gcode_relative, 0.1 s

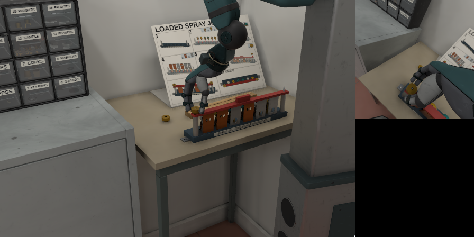R 275 238 106, -23 12 -97, 90 40 -16, 36, tips 15 21 124, 24 72 125, 6 72 125. Base. Camera -722 516 551, 89 -20 -42, -23 -97 -2

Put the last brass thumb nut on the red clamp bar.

G91 G1 X0.8 Y-0.3 Z4.2 A0.0 B0.0 C0.0 S35.9
M100 (middle) 0.5 1.1 0.0
